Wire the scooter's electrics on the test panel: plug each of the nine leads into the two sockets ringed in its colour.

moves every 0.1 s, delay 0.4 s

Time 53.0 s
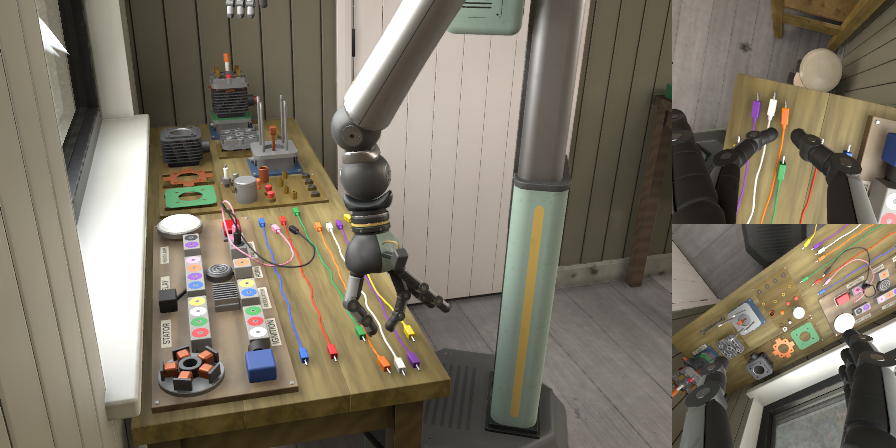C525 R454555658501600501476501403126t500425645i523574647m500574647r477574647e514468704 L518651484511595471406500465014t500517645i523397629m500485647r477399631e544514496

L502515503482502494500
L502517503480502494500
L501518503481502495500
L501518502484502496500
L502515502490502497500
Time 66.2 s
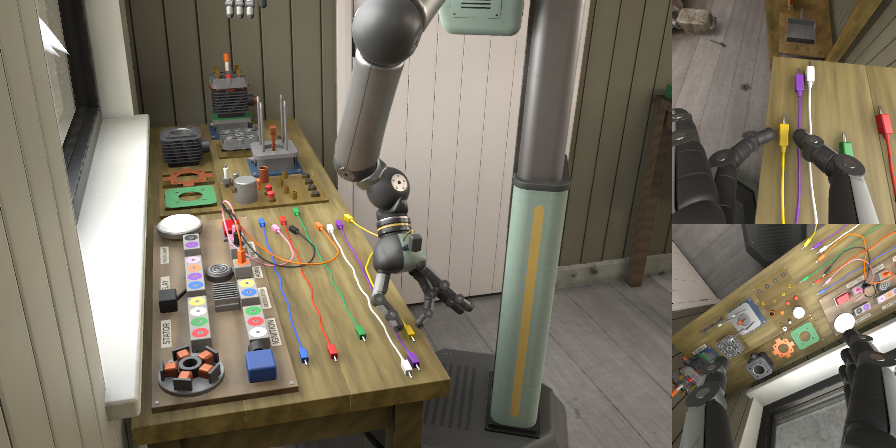C525 R454555658501600501476501403126t500425645i523574647m500574647r477574647e514468704 L531663503513576437402499478020t500519645i523399631m500482646r477398630e520541508

Lt500494498i500501501m500509497r500502502
Lt500488496i500504503m500517494r500505504
L502502500t500480492i500505504m500527487r500507506
L504500501t500475488i500506505m500530482r500507506
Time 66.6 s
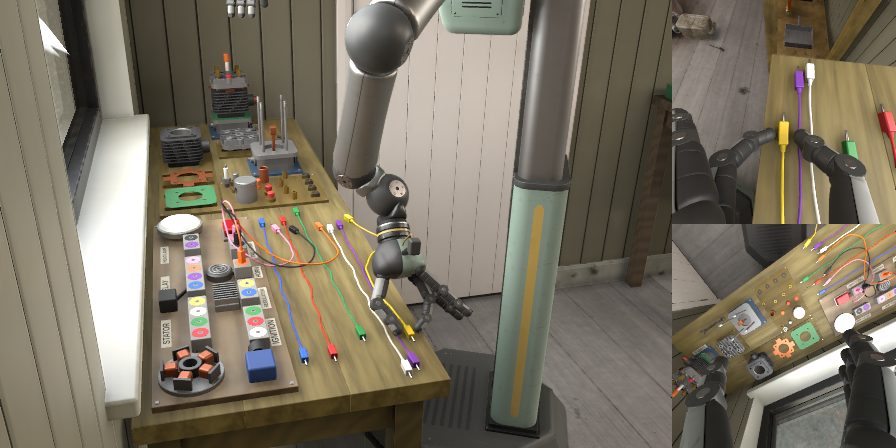C525 R455555659500600501476501403126t500425645i523574647m500574647r477574647e514468704 L531664503513575435402498479019t500520644i523399631m500483646r477398630e517546511

Lt500475488i500506505m500528482r500506505
Li500507505r500506505
Li500505503r500505504
Li500503502
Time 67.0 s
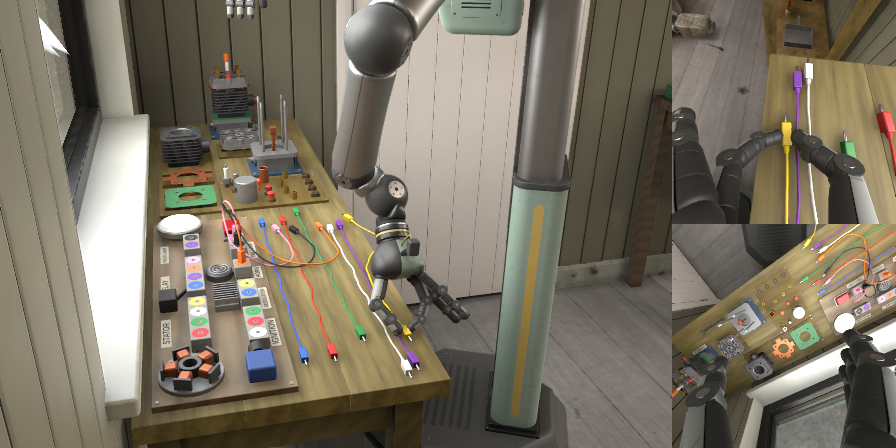C525 R454555658501600501476501403126t500425645i523574647m500574647r477574647e514468704 L531664503512575435402498479006t500515643i523404635m500492643r477403634e517546511

Li500504502m500529482r500503502
Li500505503
L501498501
L500489501i500505502
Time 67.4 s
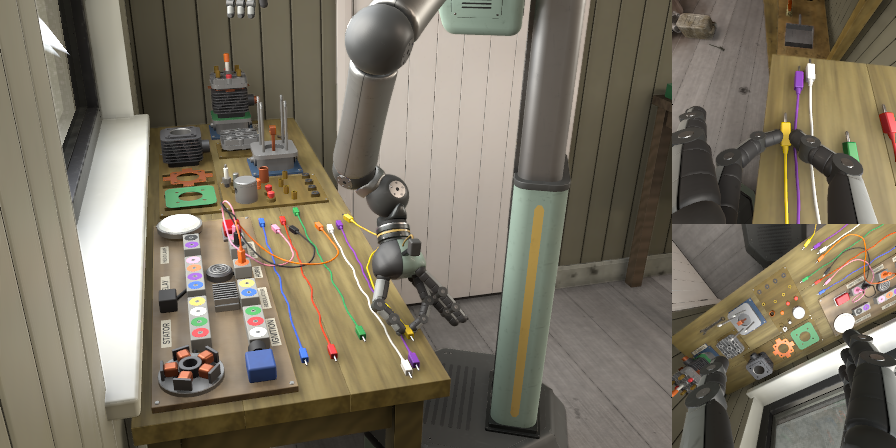C525 R454555658500600501476501403126t500425645i523574647m500574647r477574647e514468704 L531664503513575435402498478005t500515643i523411640m500492643r477409639e517546511

L496477500501500500500t500479490i500504502m500527484
L490466501507500502500t500485494i500504502m500519491r500499499
L484459504514500503500t500491497i500506503m500511496
L476461509520500504500t500490496i500504502m500513494
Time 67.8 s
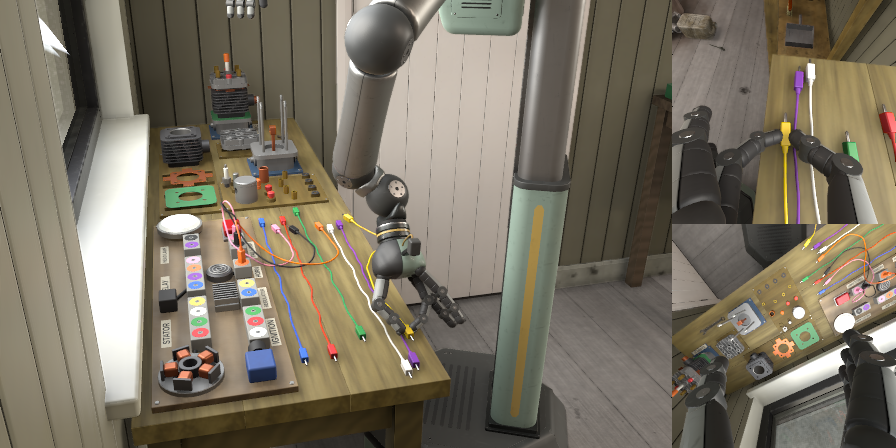C525 R454555658501600501476501403126t500425645i523574647m500574647r477574647e514468704 L531663503513575435402499478005t500514643i523416642m500491643r477413642e518545510

L468467514524500505500t500487495i500502501m500518491
L463474516527500506500t500484493i500501500m500522488r500495497
L461481517529500506500t500482492m500525485
L459487517529497507500t500480490m500529482
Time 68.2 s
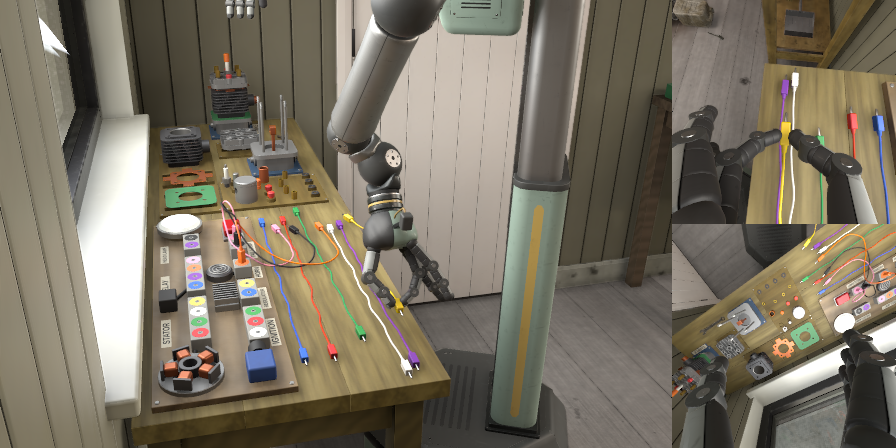C525 R454555658501600501476501403126t500425645i523574647m500574647r477574647e514468704 L525650504511584447402499478006t500514643i523421645m500490645r477416643e527531502

L459490516529493508500t500478488m500532479e517494498
L461493514529488509500
L463495512528485510500t500477488m500533479
L464497512527483511500
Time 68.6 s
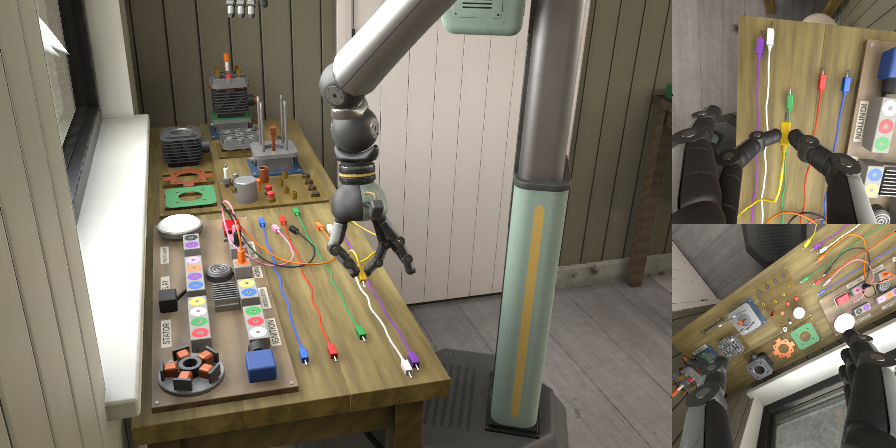C525 R455555658501600501476501403126t500425645i523574647m500574647r477574647e514468704 L509640512504599483403500476006t500513643i523423645m500490644r477413641e545513496

L464498512525482512500
L463500513523481513500
L462501513521480514500
L462503513518481514500
